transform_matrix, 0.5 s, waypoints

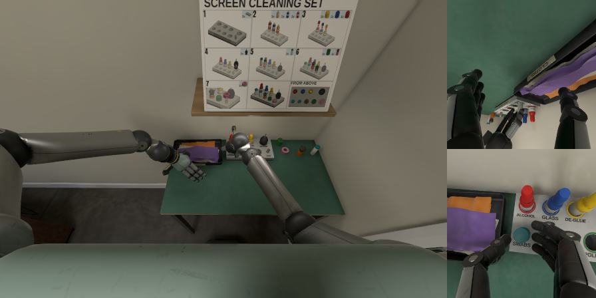R 636 -43 77, 49 9 -87, 17 -99 -1, 35, tips 0 -27 145, 23 25 147, 0 25 147, -23 25 147. L 518 150 93, 23 -39 -89, 85 52 -1, 126, tips 0 75 145, 23 -74 147, 0 -74 147, -23 -74 147. Base. Head 0 54. Camera 129 2 784, 58 0 -81, 0 -100 0
right matrix: 0.856 0.172 0.487 0.636 0.143 -0.985 0.095 -0.043 0.496 -0.011 -0.868 0.077; gripper: 0.035; thumb: 0.000 -0.027 0.145; index: 0.023 0.025 0.147; middle: 0.000 0.025 0.147; ring: -0.023 0.025 0.147
left matrix: -0.466 0.854 0.232 0.518 0.758 0.520 -0.394 0.150 -0.457 -0.007 -0.889 0.093; gripper: 0.126; thumb: 0.000 0.075 0.145; index: 0.023 -0.074 0.147; middle: 0.000 -0.074 0.147; ring: -0.023 -0.074 0.147
base: 0.000 0.000 0.000
head: 0.001 0.948

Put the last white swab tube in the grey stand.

right matrix: 0.854 0.155 0.496 0.608 0.129 -0.988 0.085 -0.057 0.504 -0.009 -0.864 0.104; index: 0.023 0.026 0.147; middle: 0.000 0.026 0.147
left matrix: -0.466 0.854 0.232 0.517 0.758 0.520 -0.393 0.150 -0.456 -0.007 -0.890 0.094; middle: 0.000 -0.073 0.147
